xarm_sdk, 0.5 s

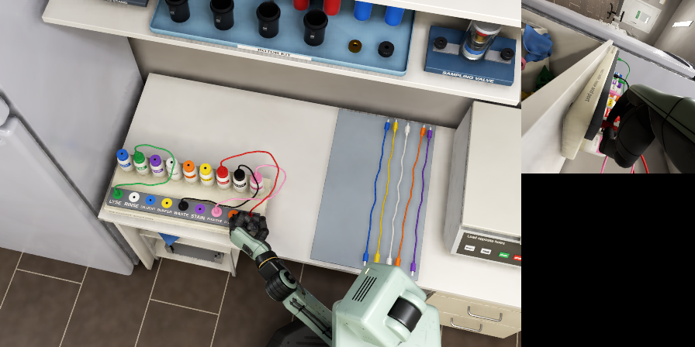R 450 307 830, 97 -9 -24, 13 98 13, 0, tips 21 41 127, 25 67 130, 8 54 76, -13 52 67. Base. Camera -177 210 2530, 41 4 -91, 6 -100 -2
arm.set_servo_cartesian([449.8, 306.6, 830.3, 151.6, 74.2, 145.1])
arm.set_gripper_position(2)
arm.move_thumb(21.3, 41.4, 127.2)
arm.move_index(24.7, 67.0, 129.9)
arm.move_middle(8.0, 54.5, 75.8)
arm.move_ring(-13.5, 52.1, 67.1)
base.move(0.0, 0.0, 0.0)

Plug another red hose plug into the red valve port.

arm.set_servo_cartesian([452.1, 303.8, 807.6, 150.7, 73.8, 143.9])
arm.set_gripper_position(0)
arm.move_thumb(25.1, 65.4, 113.2)
arm.move_index(29.7, 44.1, 113.9)
arm.move_middle(8.0, 53.7, 76.3)
arm.move_ring(-13.5, 52.2, 67.1)
